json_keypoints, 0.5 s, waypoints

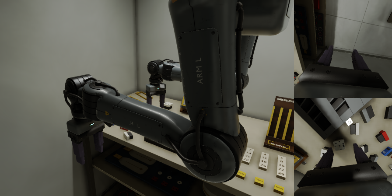R 410 -261 97, 0 0 -100, 46 89 0, 64. L 330 230 132, 0 0 -100, 0 100 0, 60. Base. Camera -105 532 500, 55 -76 -35, -81 -58 -1
{"right": {"points": [410.1, -261.2, 216.6, 390.8, -297.9, 96.4, 429.6, -223.3, 96.8]}, "left": {"points": [329.8, 229.9, 251.9, 330.1, 269.5, 131.8, 330.0, 189.5, 132.1]}, "base": [0.0, 0.0, 0.000]}

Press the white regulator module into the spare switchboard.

{"right": {"points": [411.6, -280.6, 186.9, 393.0, -317.5, 66.8, 431.1, -243.8, 66.9]}, "left": {"points": [330.1, 231.2, 252.0, 329.6, 270.0, 131.6, 330.4, 190.1, 132.4]}}
